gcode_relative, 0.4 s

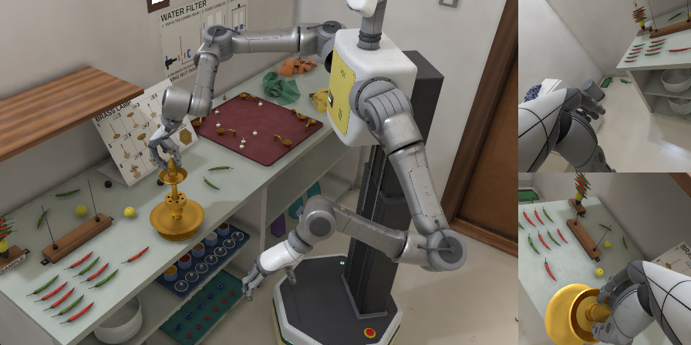R 662 14 275, -32 14 -94, 85 -40 -34, 31, tips 15 26 134, 27 73 136, 5 73 135, -11 46 61. L 421 501 223, 0 0 -100, -99 -17 0, 104, tips 9 10 133, 25 -112 135, 7 -113 135, -11 -113 131. Base. Camera 601 1301 1189, -14 -79 -60, -99 16 2

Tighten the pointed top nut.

T1 G91 G1 X-1.7 Y1.5 Z0.1 A0.1 B0.1 C45.9 S35.3
T1 M100 (thumb) 0.4 2.3 0.0
T1 M100 (index) -0.9 -1.2 0.0
T1 M100 (middle) 1.0 -1.0 0.0
T1 M100 (ring) 0.1 -2.1 7.8
